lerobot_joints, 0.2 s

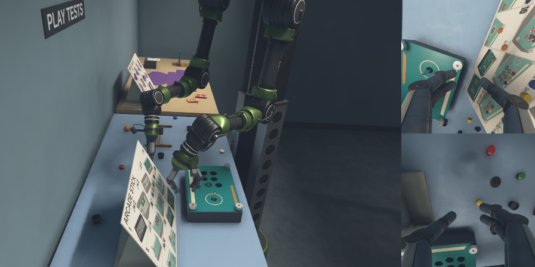R joints -27 11 84 23 -67 136, 504 34 132, -3 -7 -100, -39 -92 8, 42, tips 0 -30 145, 12 29 146, -12 29 146. L joints 18 1 99 20 -69 147, 508 327 160, -6 0 -100, 97 -23 -6, 41, tips 0 30 146, 12 -29 147, -12 -29 147. Torso joints 844. Base. Camera 964 1055 820, -50 -73 -46, -85 53 8
{"right_j1.pos": -27.2, "right_j2.pos": 10.5, "right_j3.pos": 83.5, "right_j4.pos": 23.5, "right_j5.pos": -66.9, "right_j6.pos": 136.4, "right_grip.pos": 33, "right_thumb_x.pos": 0.0, "right_thumb_y.pos": -30.2, "right_thumb_z.pos": 145.2, "right_index_x.pos": 11.5, "right_index_y.pos": 28.7, "right_index_z.pos": 146.4, "right_middle_x.pos": -11.5, "right_middle_y.pos": 28.6, "right_middle_z.pos": 146.2, "left_j1.pos": 18.1, "left_j2.pos": 1.2, "left_j3.pos": 99.4, "left_j4.pos": 19.9, "left_j5.pos": -69.3, "left_j6.pos": 146.8, "left_grip.pos": 33, "left_thumb_x.pos": 0.0, "left_thumb_y.pos": 29.6, "left_thumb_z.pos": 146.0, "left_index_x.pos": 11.5, "left_index_y.pos": -28.9, "left_index_z.pos": 146.9, "left_middle_x.pos": -11.5, "left_middle_y.pos": -29.1, "left_middle_z.pos": 147.1, "t1.pos": 843.8, "forward.pos": 0.0, "left.pos": 0.0, "turn_left.pos": 0.0}

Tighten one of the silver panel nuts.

{"right_j1.pos": -27.5, "right_j2.pos": 10.3, "right_j3.pos": 84.0, "right_j4.pos": 23.3, "right_j5.pos": -66.9, "right_j6.pos": 136.7, "right_grip.pos": 33, "right_thumb_x.pos": 0.0, "right_thumb_y.pos": -29.3, "right_thumb_z.pos": 145.1, "right_index_x.pos": 11.5, "right_index_y.pos": 28.0, "right_index_z.pos": 146.3, "right_middle_x.pos": -11.5, "right_middle_y.pos": 28.0, "right_middle_z.pos": 146.1, "left_j1.pos": 18.3, "left_j2.pos": 0.9, "left_j3.pos": 99.8, "left_j4.pos": 20.1, "left_j5.pos": -69.5, "left_j6.pos": 146.6, "left_grip.pos": 33, "left_thumb_x.pos": 0.0, "left_thumb_y.pos": 29.4, "left_thumb_z.pos": 145.9, "left_index_x.pos": 11.5, "left_index_y.pos": -29.0, "left_index_z.pos": 146.9, "left_middle_x.pos": -11.5, "left_middle_y.pos": -29.2, "left_middle_z.pos": 147.1, "t1.pos": 843.8, "forward.pos": -5.5, "left.pos": 3.7, "turn_left.pos": -0.2}
